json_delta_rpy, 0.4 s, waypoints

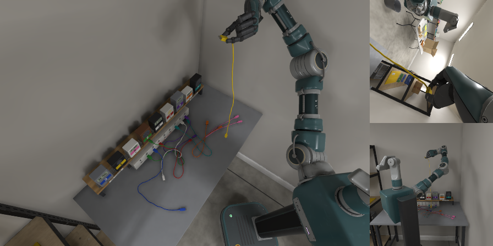R 324 -503 768, 90 26 -35, -28 96 0, 4, tips 15 33 124, 16 60 126, 6 45 63, -10 43 56, -22 42 51. Base. Camera 526 45 1119, -6 -55 -83, -99 11 0

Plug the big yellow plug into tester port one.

{"arm": {"position": {"x": 0.1, "y": -0.1, "z": -0.7}, "grip": 0.00, "thumb": {"thumb_x": 3.1, "thumb_y": 22.7, "thumb_z": -8.9}, "index": {"index_x": 4.1, "index_y": -23.8, "index_z": -9.9}, "middle": {"middle_x": -0.1, "middle_y": 0.1, "middle_z": 0.0}, "ring": {"ring_x": -0.2, "ring_y": 0.3, "ring_z": -0.2}, "little": {"little_x": 0.4, "little_y": 0.0, "little_z": 0.0}}, "base": {"forward": 0.3, "left": 0.0, "turn_left": 0.0}}
